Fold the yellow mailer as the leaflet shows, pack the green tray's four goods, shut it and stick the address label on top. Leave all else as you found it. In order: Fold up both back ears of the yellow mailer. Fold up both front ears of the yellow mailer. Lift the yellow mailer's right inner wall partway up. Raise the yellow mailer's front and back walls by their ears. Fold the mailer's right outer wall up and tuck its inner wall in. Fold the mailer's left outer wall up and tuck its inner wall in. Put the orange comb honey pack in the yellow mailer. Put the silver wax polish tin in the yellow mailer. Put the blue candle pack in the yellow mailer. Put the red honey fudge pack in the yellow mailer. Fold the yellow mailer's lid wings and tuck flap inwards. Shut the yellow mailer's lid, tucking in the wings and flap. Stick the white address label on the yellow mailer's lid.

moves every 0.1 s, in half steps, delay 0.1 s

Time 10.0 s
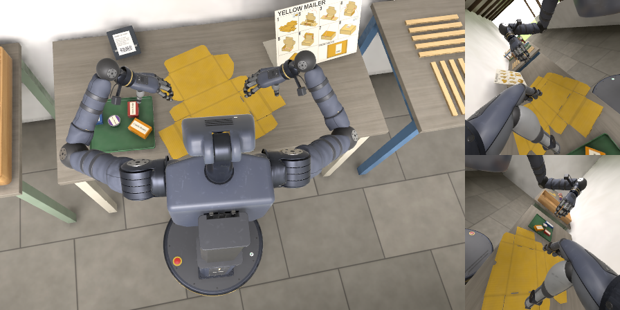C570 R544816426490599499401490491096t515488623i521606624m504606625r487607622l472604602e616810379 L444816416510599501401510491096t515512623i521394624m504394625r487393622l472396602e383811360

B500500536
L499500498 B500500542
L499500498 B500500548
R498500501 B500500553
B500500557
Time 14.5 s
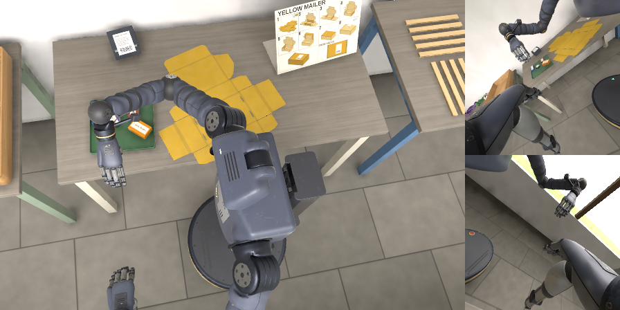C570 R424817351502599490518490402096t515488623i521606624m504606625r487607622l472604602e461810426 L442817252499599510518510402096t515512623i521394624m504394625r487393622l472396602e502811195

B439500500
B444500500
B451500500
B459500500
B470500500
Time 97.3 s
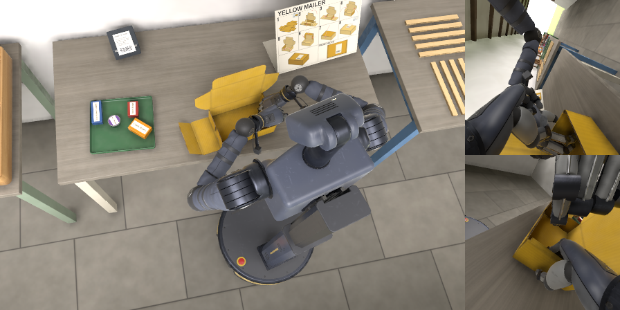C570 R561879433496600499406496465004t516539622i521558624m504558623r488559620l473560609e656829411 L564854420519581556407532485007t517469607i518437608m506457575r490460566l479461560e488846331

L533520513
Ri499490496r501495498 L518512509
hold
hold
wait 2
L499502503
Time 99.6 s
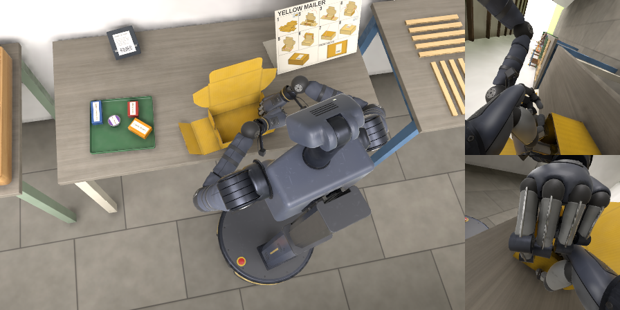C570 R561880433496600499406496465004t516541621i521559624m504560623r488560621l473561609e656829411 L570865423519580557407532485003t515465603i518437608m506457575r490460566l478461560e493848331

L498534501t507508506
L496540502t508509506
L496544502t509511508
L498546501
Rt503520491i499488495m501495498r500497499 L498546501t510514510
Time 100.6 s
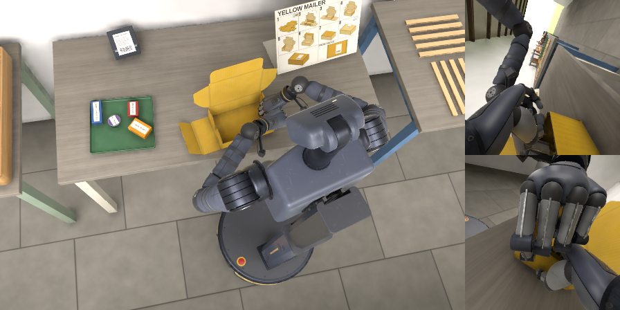C570 R562880433496600500406496465004t516541621i521559624m504560624r488560621l472561609e656829411 L569866423518579558407533485001t514463602i518437608m506457575r490460566l478461560e493848331

L499550503t514521510
hold
Lt513521509
R499504507
Lt512521508
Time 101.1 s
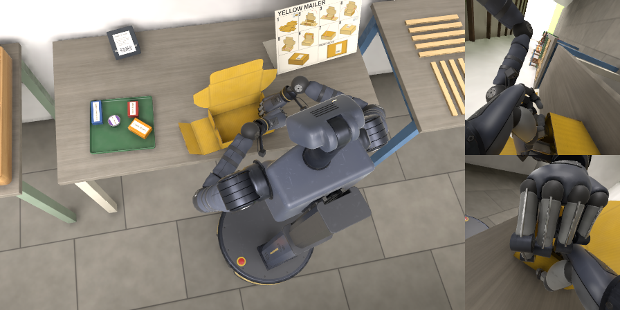C570 R562880433496600500406496465004t516541621i521560624m504560624r488561621l472561609e656829411 L569865423518579558407533485004t515466602i518437608m506457575r490460566l478461560e493848331

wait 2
R500504504t503518492m500493498r500496498 Lt512519508
Lt511515506
hold
Lt511512504
Rt502515494i500489497m500495498r501497499
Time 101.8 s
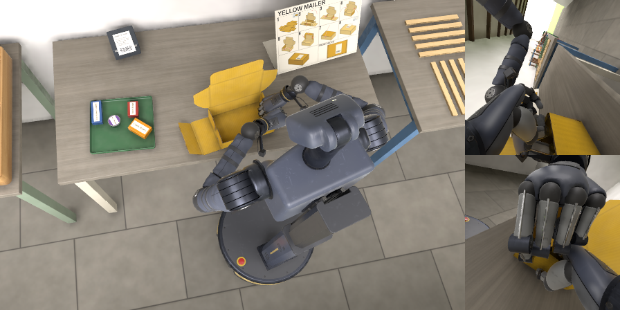C570 R562880433497600499406497465004t516541621i521560624m504560624r487561621l472561609e655829411 L569866423518580558407532485004t515466601i518437608m506457575r490460566l478461560e493848331

Rt501506498i500496499m500498499r500499500 L498546501
Rt500499500i500501500m500501500r500501500l500501500 L498542501
Rt500498500i499502500m500502500r500502500l500502500 L497538499
Rt500497500i500503500m500503500r500503500l500503500 L497534499
Rt500496500i500504500m500504500r500504500l500505500 L499516498t510513506
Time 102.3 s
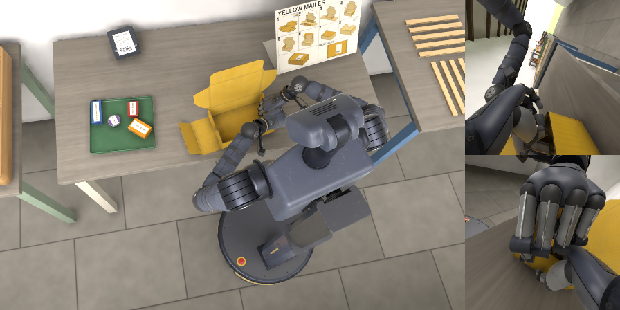C570 R562880433497600499406496465008t516539621i521562625m504562625r487562621l473563609e656829411 L569866423518580557407532485003t515465600i518437608m506457575r490460566l478461560e493848331

Rt500485502i500512500m500511500r500510500l499513500 L499496498
R499500503t499476503i500519501m500514501r500516500l499517501 L499478498
Rt499470502i500525500m500520501r500522500l499521500 L494464496t506513504i499493500
R496504495i500516500m500517501r500517500l501515499 L462462485496500495500t498506502
R494508492t500488500m500512500r500511500 L422476470487500495500t493499501i499494500
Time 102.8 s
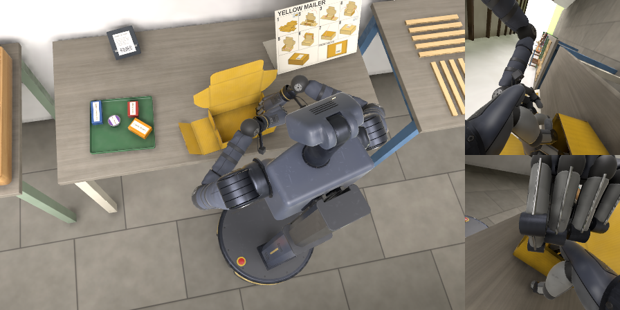C570 R562880434496600499406496465058t515511624i521586626m504582626r487584622l471586610e656829411 L568860422519581556407532485020t525480606i518434608m506457575r490460566l478461560e492848332

R492508493501500497500i500502500l501504499 L402484466481500493500t493496500e422470466
R491504495t500498500m500504500l500503499 L400486465481502491500t495496500e425464462
R491502495m500505500 L402486464481502493500e425460462
R492500497 L402486466481500493500t499499500
R492500497501500497500m500504500 L400488470481500493500
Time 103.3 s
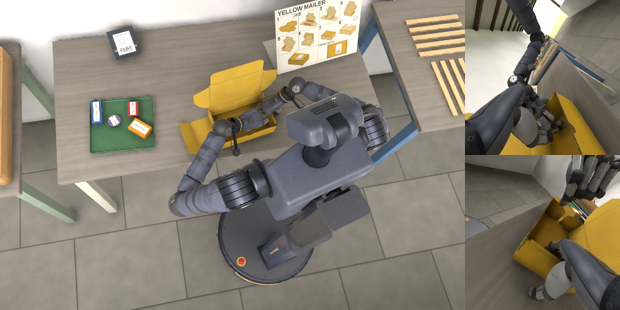C570 R560881432497600499406497465072t515503624i521591626m504590625r487591622l473592608e654830411 L542855412524588542408535480018t517477607i517430608m506457575r490460566l478461560e472839324

R492498497m500502500 L398490475481500493500
R492498497m500499500 L396496485480500494500
R492498497 L395500492479500492500
R493498499501500497500 L395500496479500492500
R495498498 L394500499480500494500
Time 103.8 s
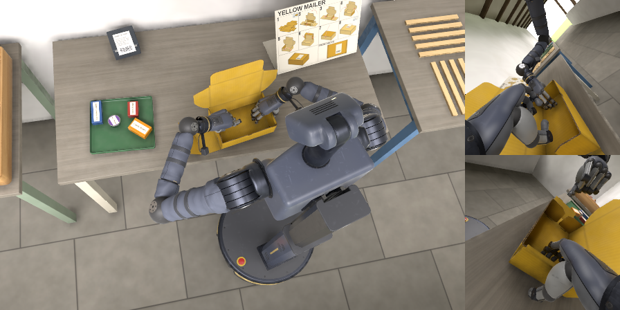C570 R558880431498600500406498465073t515503624i521591626m504591625r487591622l473592608e652831412 L516853407530592527411537474018t517476607i517430608m506457575r490460566l478461560e457826316

R496504497 L394502499481500493500
R497512499 L395504498481500491500t500502500i500498500
R500514500 L405520489489500490500
R502516499 L416540482500500487500
R502516499 L425554476506502484500
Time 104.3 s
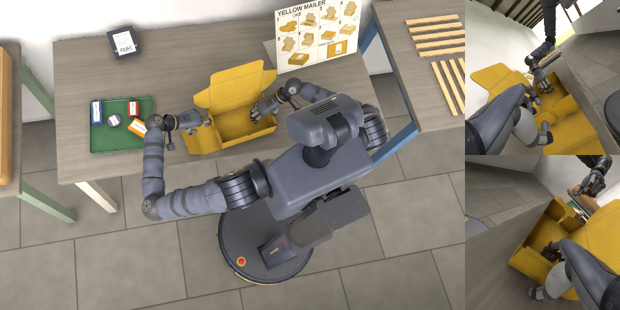C570 R557881431498600500406499465072t515503624i521590625m504590625r487591622l473592608e651831412 L486856405539591513415541468020t517478607i517428608m506457575r490460566l478461560e452820317

R502516499 L427556477506500484500
Rm500501501 L435566480505500487500
L446572483502500490500
Ri500502500m500502501 L470550492500500496500
L490520498
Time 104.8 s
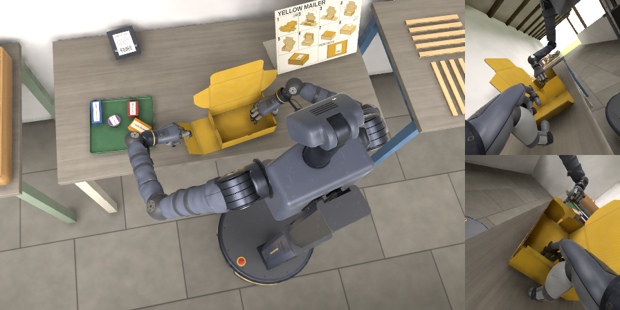C570 R556881431497600500406497465071t515503624i521590625m504589625r487591622l473592608e651831412 L470872399551585517421553470021t517478607i517428608m506457575r490460566l478461560e455824318

L498504501
Rm499503502
Ri500502500 Lt500496500i500504500
L508506507502500499500t500495500i500505500
Ri500502500m499504502 L519512513504500500500i500505500
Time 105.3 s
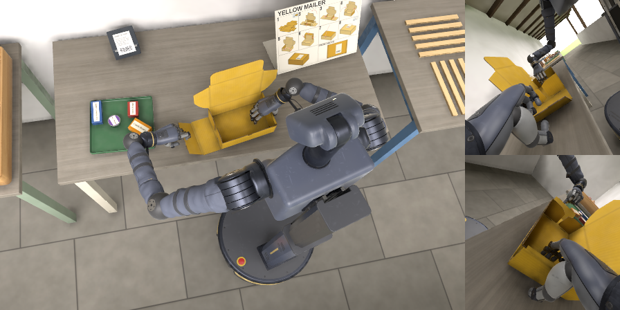C570 R556881431497600500406497465072t515503624i521591625m504589625r487591622l473592608e651831412 L469873399550585517421553470018t517476607i517430608m506457575r490460566l478461560e456825320

Ri500500499 L524518513
Ri500499500 L522520510
Rm499505502 L512514507t500502499i500502499
Lt501499498i501504498m500500498r500500498l501500499
Rm499506502 L499502503t500501500i500501500m499500500r500500499
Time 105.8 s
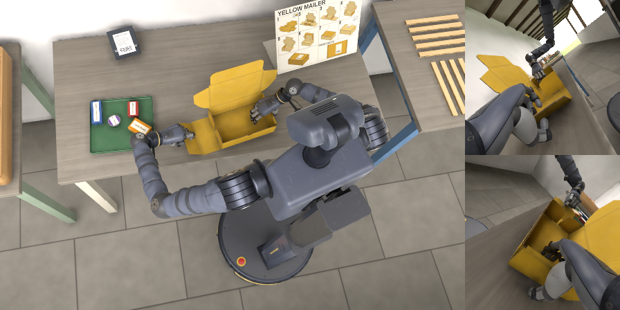C570 R556881431497600500406497465072t515503624i521591625m504589625r487591622l473592608e651831412 L474877401550585518420553471013t517474606i517434607m506457574r490460566l478461560e458828321

Lt500497499i500503499m500500499l500500499
Lt500496501i500504501m500500501r500500501l500500501
Rm499507502
Lt500496501i500504501
Lt500497500i500505500
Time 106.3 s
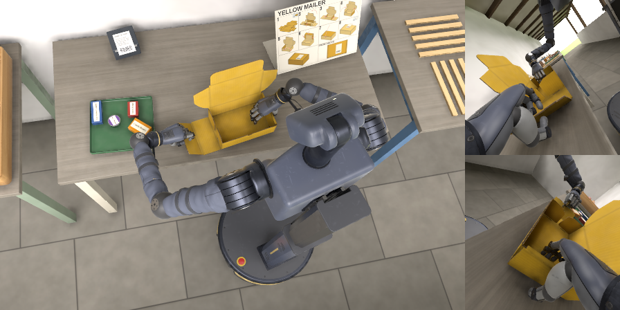C570 R556881431497600500406497465072t515503624i521591625m504590625r487591622l473592608e652831412 L474877401550585518420553471006t517470606i518439608m506457574r490460566l479461560e458828321

Rm499507502 Lt500497500i500505500
Lt501497500i501505500
Rm499508502 Lt501497500i501505500
Lt500497500i501505500
Lt499497500
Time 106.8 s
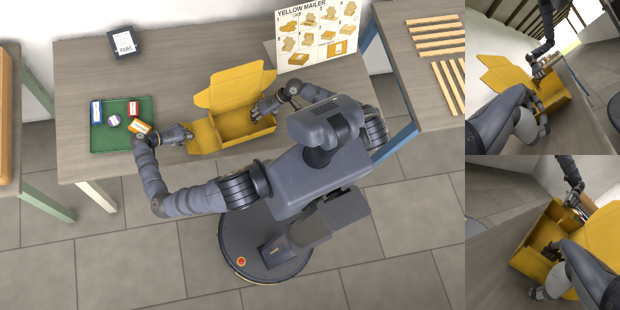C570 R557881431497600500406497465072t515503624i521591625m504590625r487591622l473592608e652831412 L474877401550585518420553471000t518465607i519446608m506457574r490460566l479461560e458828321

Lt500499499i500502499
Rm498508501 Lt501493495i501508494m500500498r500500498l500500498
Rm498509501 Lt502487491i503513490m500500497r500500497
Lt502484490i504515488m500500497r500500497l501500497
Lt502484491i504516489m500500497r500500497
Lm500500497r500500497l501500497
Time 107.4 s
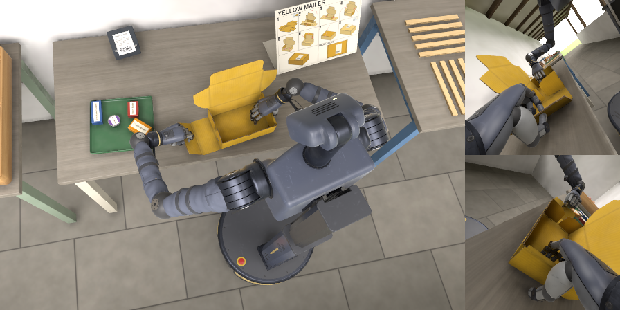C570 R557881431497600500406497465073t515503624i521591625m504591625r487591622l473592608e652831411 L475877401550584518421554472000t518463606i519448608m506457571r490460563l479461557e458828321

L498500501m500500497r500500497
L506486504494498511500m500500497r500500497l500500498
Rm499507502 L517470508489498527500m500500497r500500497l500500498
L525460510487500533500
L527460511487500533500i504516488m500500497r500499498l500499498e472466491
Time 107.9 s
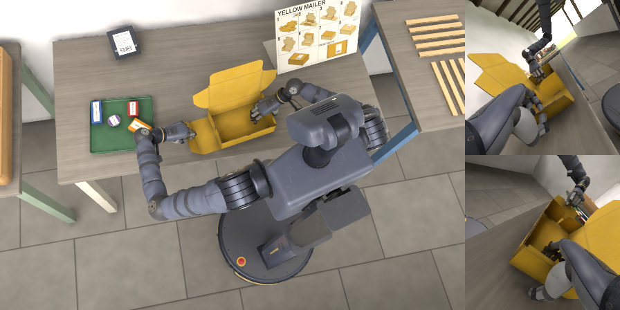C570 R557881431497600500406497465073t515503624i521591625m504592625r487591622l473592608e652831411 L477872402539591514415542469000t518462606i519448608m507456566r491460559l479460554e456826318

L530462512487500533500
L534464515488500532500
Rm499506502 L539466517491500528500m500499498r499499499l500499499
Rm500506502 L544464519493500523500
L550466521492500517500
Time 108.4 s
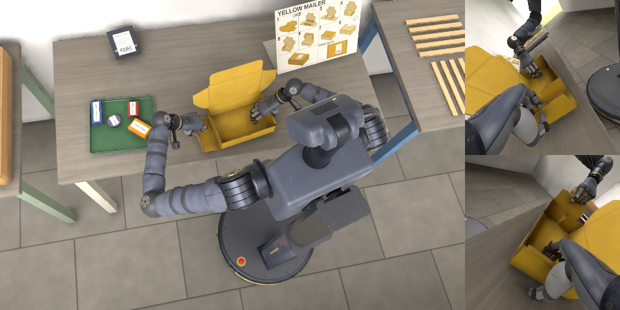C570 R556881431497600500406497465073t515503624i521591625m504592625r487591622l473592608e652831412 L485863405511599504407512466000t518462606i519449609m507456563r490459557l478459552e451819320

Rm500505501 L554470521493500514500i504516487r500498499l500499499
L557478522494500511500
L559484523496500511500
L559490523496500511500
Rm499505502 L559496521495502509500t501488494i503514489
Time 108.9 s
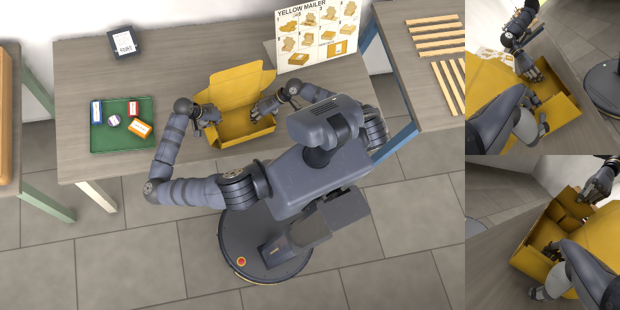C570 R556881431497600500406497465073t515503624i521591625m504592625r487591622l473592608e652831412 L499856411497600500406497465000t518463605i519448609m507455562r490457556l478458551e452819331

L538502515t500495498i501506496
Lt500501501i500500499
Rm499504502 Lt500502501i500499500
R502516499 L498502501t501504501i500498499
Lt501504501i500497499
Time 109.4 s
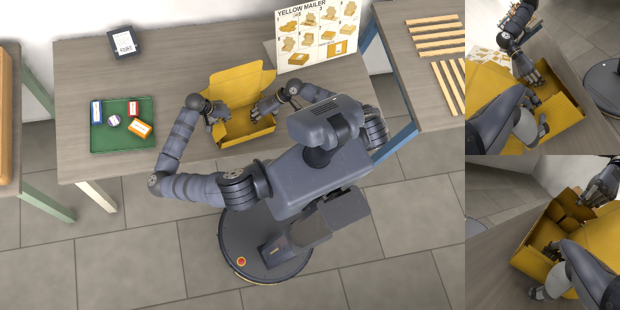C570 R556881431497600500406497465073t515503624i521591625m504591625r487591622l473592608e652831411 L506856413494600498406494466000t517464605i518446610m507455562r490457556l478458551e455821338

Lt499511501i498485498m500501505r500501502l500500502
Rm499504501 Lt499512501i499488499m500501506r500502506l501502505
Lt499511501i499492499m500500506r500501505l501503506
Lt499508500m500500506r500501503l500501503
Lm500500505r500502503l500500502
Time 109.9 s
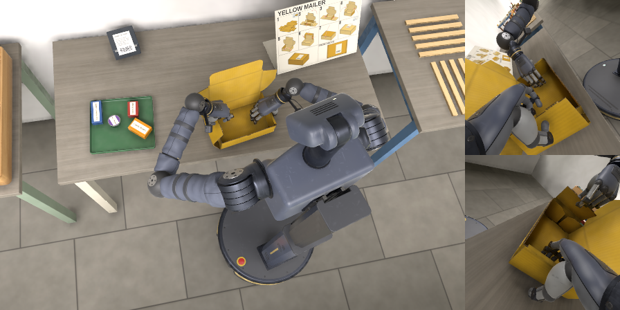C570 R556881431497600500406497465073t515503624i521591625m504592625r487591622l473592608e652831411 L506856413495600498406494466020t517480607i517433608m507456569r490459561l479460556e455821338

Rm499503502 Lt499502499m500500504r500502503l500500502
L499498503t500499499r500501503
L498476501t500498499
L496452500t501497499r500499501l500500501
Rm500503502 L474458492504498489500t501497499r500499501
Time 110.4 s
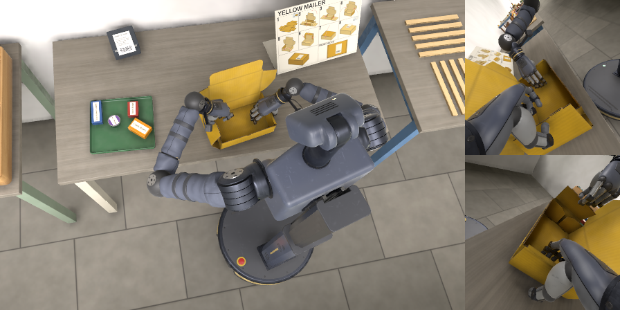C570 R556881431497600500406497465073t515503624i521591625m504591625r487591622l473592608e652831412 L506852413495600498406494466021t516481606i517433608m507456574r490461565l478460558e455821338

L450482484510496478500t501496500r500499501
Rm500502502 L435496475511496473500t500495500l501501501
L431498475511496473500t500495501
L434498476511494473500
L436498477511494471500
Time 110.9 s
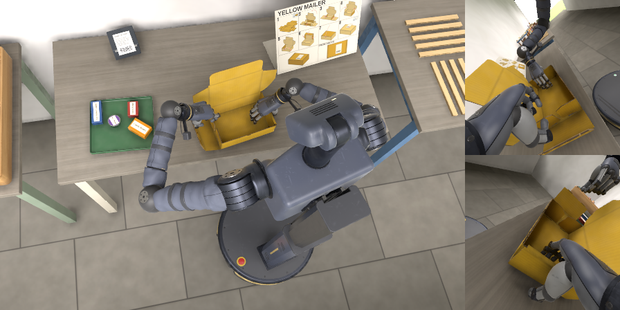C570 R556881431497600500406497465073t515503624i521591625m504591626r487591622l473592608e652831412 L494847408513599506408514463016t517475606i517433608m507456574r490460566l479461560e450817324

Rm499503501 L436498477511496471500
Rm499502501 L434500476511496473500
L435500475511496473500
L439500478510496473500
L461500487506498484500
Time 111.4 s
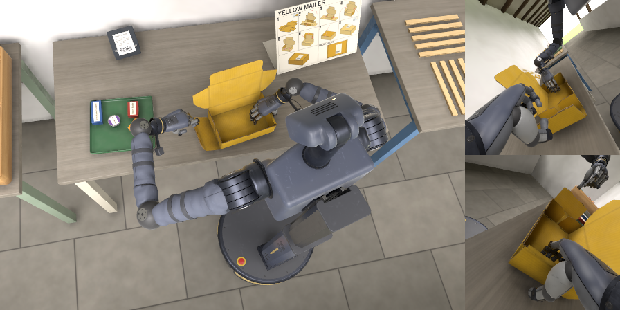C570 R556881431497600500406497465073t515503624i521591625m504591625r487591622l473592608e652831412 L476846401541589519419545463014t517474606i517433608m507456574r490460566l479461560e449816310

L488502497502500495500
hold
hold
hold
hold
Lt500500501i500499501m500500501
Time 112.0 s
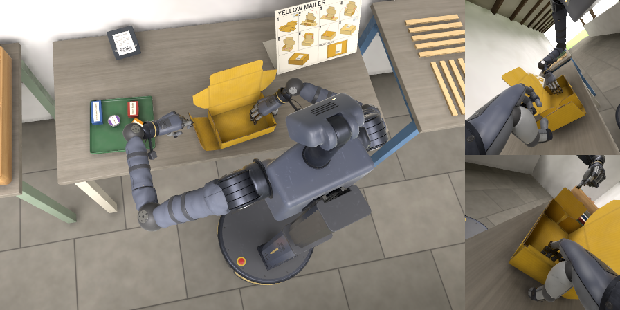C570 R556881431497600500406497465073t515503624i521591625m504591625r487591622l473592608e652831411 L473846400545587521421550463014t517474606i517433608m507456574r490460566l479461560e450816309

Lt501505508i499493509m499500510r500501504
Rm500501502 Lt500518516i500479517m498493530r499501521l501503511
Lt500530516i501471514m498465546r497477549l499493536
Lt498530508i504472505m498445538r496446551l495462547
Lt499521501i504484500m500452519r498435530l490436530
Lt498510499i503493499r500461507l494445506
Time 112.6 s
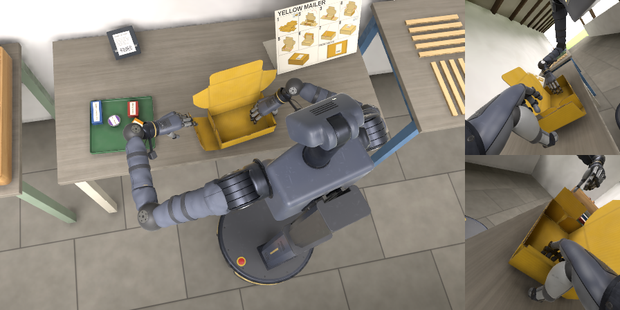C570 R556881431497600500406497465073t515503624i521591625m504591625r487591622l473592608e651831412 L473846400545587521421550463073t517502625i518401625m504425622r488439616l478453598e450816309

Lt499504499m500486500r501483498l498471493
Lr500493499l501490495
Lr500494499
hold
Rm499501502 L499502503
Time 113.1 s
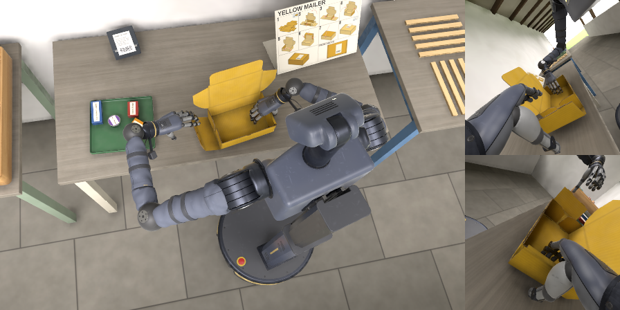C570 R556881431497600500406497465073t515503624i521591625m504591625r487591622l473592608e651831412 L473846400545587521421550463096t516512623i521395624m504394625r487394622l472397603e450816309

L504514505504498489500
L513528509510494480500
L516536510514494474500
Rm499501501 L514536511514494474500
L516536510514494474500
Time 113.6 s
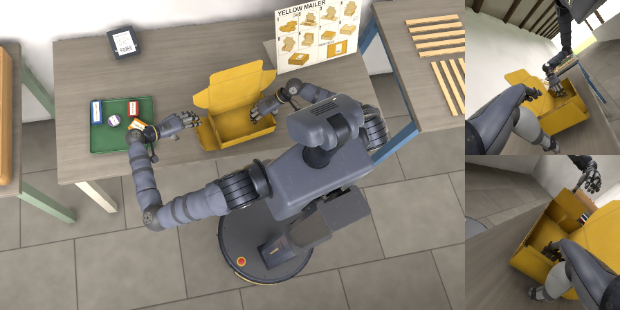C570 R556881431497600500406497465073t515503624i521591625m504591625r487591622l473592608e651831412 L475850401555579528430562465096t516512623i521395624m504394625r487393622l472396602e454822309

L516538510514494474500
L518538511514494474500
Rm500501502 L520536510514496474500e535534519
L527534511514498474500e535532523
L535534514513500476500
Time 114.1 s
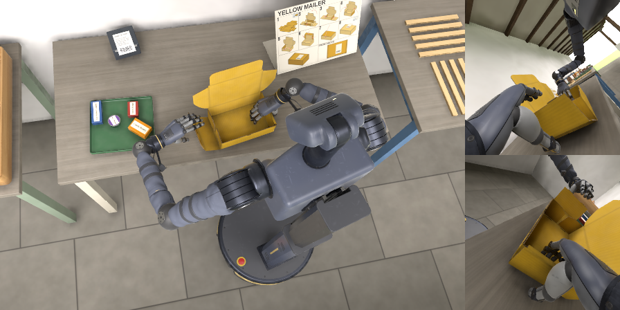C570 R556881431497600500406497465073t515503624i521591625m504591625r487591622l473592608e651831412 L481859404571558541450582472096t515512623i521395624m504394625r487393622l472396602e465833313

L543528517508500485500
L549518519
L540498514501504497500
L524478509504510494500
L517470508505512491500
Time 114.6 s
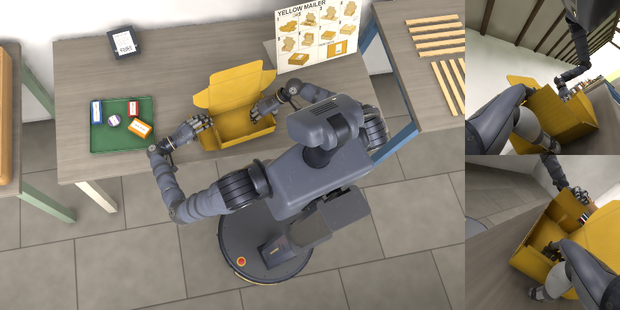C570 R556881431497600500406497465073t515503624i521591625m504591625r487591622l473592608e651831412 L492864408578545544460589478096t515512623i521395624m504394625r487393622l472396602e473840317

L518474509504512489500
L522478510504512489500
L525482510504510489500
L527486511504510489500t499498501
L526490512505512491500
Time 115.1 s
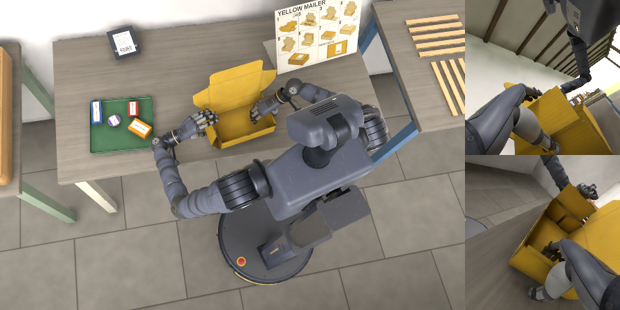C570 R556881431497600500406497465073t515503624i521591625m504591625r487591622l473592608e651831412 L498857409586536537467593486096t515513622i521395624m504394625r487393622l472396602e475841323

L518496509502508495500
hold
Rm499502501 Lt500497501
hold
Lt500493502i500503501m500503500r500503500l500502501
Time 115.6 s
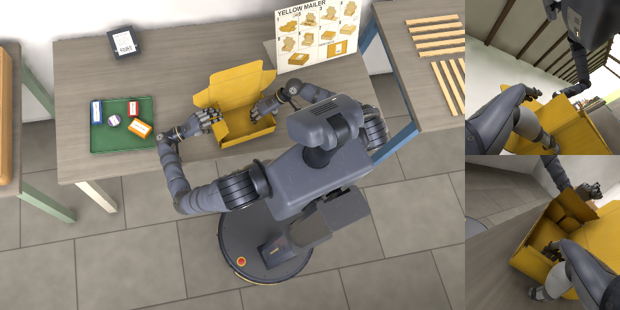C570 R556881431497600500406497465073t515503624i521591625m504591625r487591622l473592608e651831412 L502855411589532533470595489096t515513623i521395624m504394625r487393622l472396602e476841326

L501504502t500488502i500512501m500512500r500512500l500509504
Li500512501r500512500l500508504
L499504503t500486501i500510500m500512500r500511500
L499506503t500488500i500509499m500512500r500512500l500507503
L499508503t500489500i500509500m500511500r500510500l500511503
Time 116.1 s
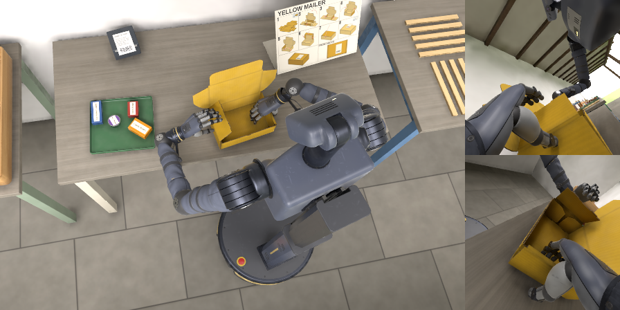C570 R556881431497600500406497465073t515503624i521591625m504591625r487591622l473592608e651831412 L502856411589532533470595489077t515501625i521409626m504408625r487408622l472404606e476841327

L498508501t500490500i500503500m500505500r500505500e496496502
Rm500501502 L498506501t500495500i500503500m500503500r500503500e496496502
L498506501t500495500e499498503
L498508501t500499500i501500500m500501500e501500502
L498508501t501492500i500503500m500503500
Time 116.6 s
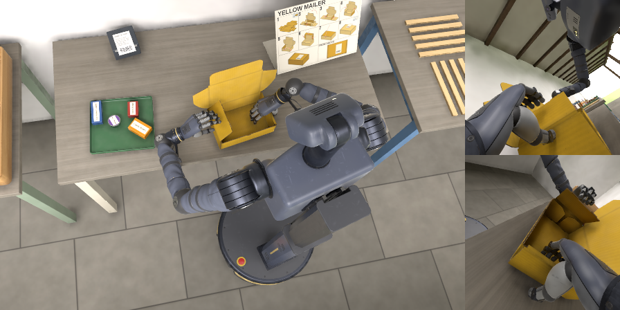C570 R556881431497600500406497465073t515503624i521591625m504591625r487591622l473592608e651831412 L501858410589532533470595489060t515492624i521417625m504417625r488416622l472415609e476841327

L498508501t501487499i500507499m500504499
Lt500499500i500501500m500499500
L499506503m500498500
L499508503t500505500
L501506502498500505500t500504500i500498500
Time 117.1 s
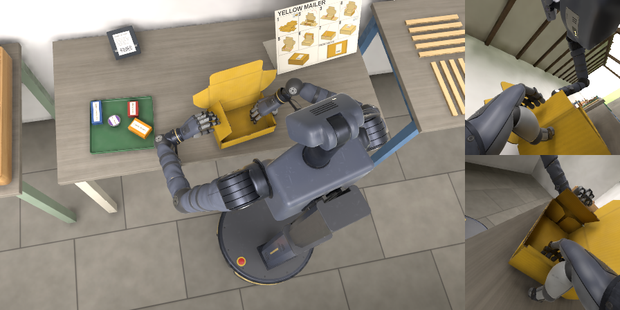C570 R556881431497600500406497465073t515503624i521591625m504591625r487591622l473592608e651831412 L501859410589532533470595489055t515488624i521418626m504417625r488417622l472415609e476841328

L506504504495500513500i500499500
L506504504493500519500
L506504504493500519500
L506502504493500519500
L506502504492500517500
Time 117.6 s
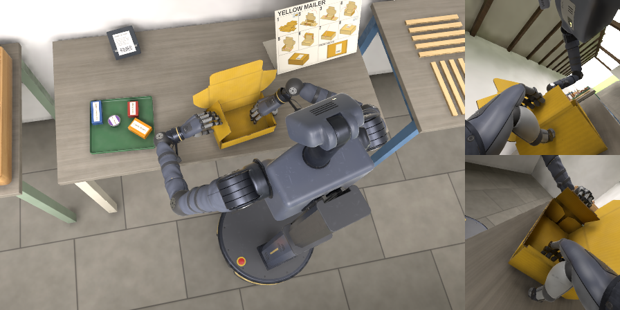C570 R556881431497600500406497465073t515503624i521591625m504591625r487591622l473592608e651831412 L502861411584545531457589485058t515490624i521417626m504417625r488417622l472415609e474840326

L506504504492500517500t501499500i500501500
L506504504493500519500t500499500i500500499r500502500l500502500
L506504504491500524500t500494500i500502500m500502500r500506500l500506500
L509504505488498530500t500491500i500504500m500503500r500501500l501500500e472480487
L510504507487498535500r500504500l500503500
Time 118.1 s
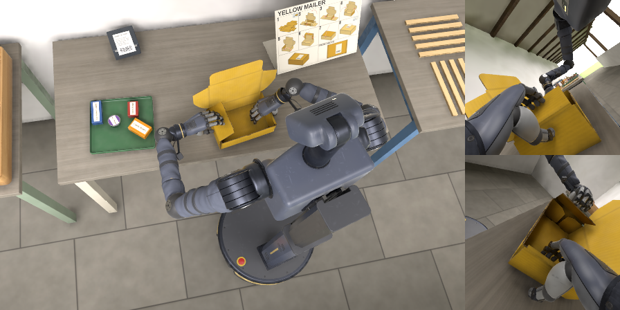C570 R556881431497600500406497465073t515503624i521591625m504591625r487591622l473592608e651831412 L503862411573563526440577478055t515488624i521418625m504417625r488420622l472419609e470837323

Rm499501502 L511504506487500535500i500503500m500503500r500504500l500504500
L511506506487500535500i500502500m500504500r500506500l500506500
L512510507487500535500i500502500l500504500
L510514507487500533500t501500500i500501500m500502500r500501500l500501500
L510516507487500533500t500502500i500499500r500497500l500497500
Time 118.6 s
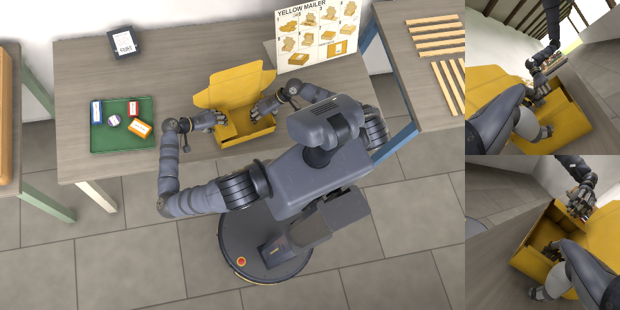C570 R556881431497600500406497465073t515503624i521591625m504591625r487591622l473592608e651831411 L506865412547586518419550470045t515482624i521423625m504421625r488426622l472423609e463831322

L507518506487500533500t500504500i500498500m500499500r500494500l500494500
L506518504489500529500i500498500
L504514503493500519500i500498500
hold
Rm500502501
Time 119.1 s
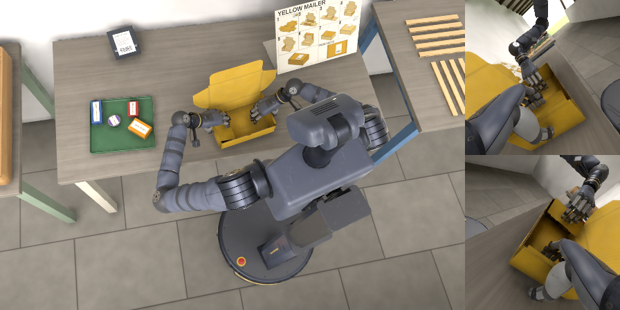C570 R556881431497600500406497465073t515503624i521591625m504591625r487591622l473592608e651831411 L506869412525596509410527467051t515486624i521420625m504420625r488420622l472418609e459828325

hold
Lt500496500i500503500r500504500l500503500
L499508503497500508500t500494500i500505500r500505500l500504500
L499516503492500517500i500500501r500505500l500504500
L498520501491500519500t500496500i500499500r500505500l500504500
L498520501493500519500t500496500i500498500r500505500l500504500
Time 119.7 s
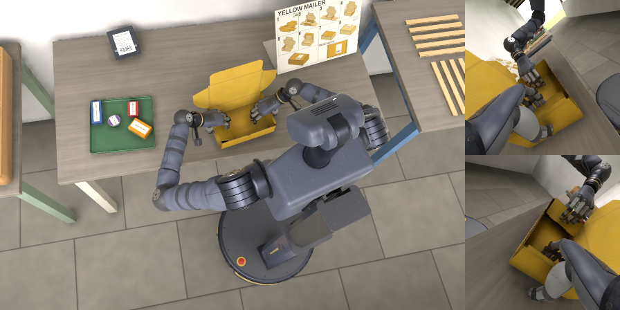C570 R556881431497600500406497465073t515503624i521591625m504591625r487591622l473592608e651831411 L506871412518598506408519466045t515481624i521421626m504420625r488425622l472422609e459828327

L496520502494500516500r500500499l500505500
R504510500m499501502 L496518500495500513500t500496500r500498500l500505500
R503476501 L495516498496500511500t500498500i500502500m500501500r500499500l501499500
R502434499m500500502 L493512499496500506500t500494499i500505500m500503500
R499404498m501499499 L493510499497500504500r500501500l500498500
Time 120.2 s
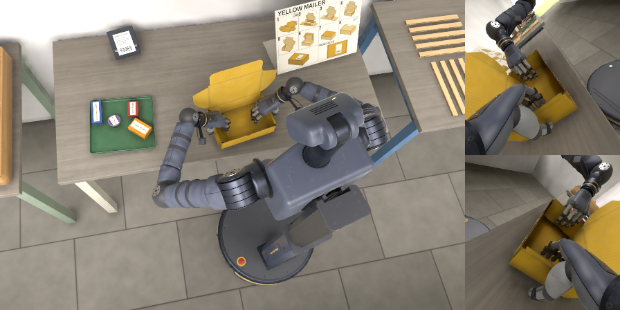C570 R557877431499600500406499465074t515503624i521591625m503593627r487591622l473592608e652831412 L505875412505600502406505466040t515477624i521421626m504421625r488425621l472426609e459827329

R497402495m501498498 L495510498497500504500t500495499i500505500m500503500
R494424483501498511500 L494508496499500503500t500496499i500504499m500503499r500501500l500502500
R492452473501496526500 L494506496m500503500
R491472467502496532500 L494506496t500497500i500504500l500502500
R490478460503498534500 L495506498t500496500i500504500
